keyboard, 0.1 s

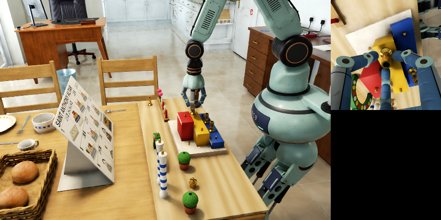R 110 530 1035, 0 100 -1, 76 -1 -65, 31, tips 0 -24 146, 20 11 146, -21 12 146. Base. Camera 663, -1 47 88, 100 2 0

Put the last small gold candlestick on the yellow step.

> a1 r10 w1
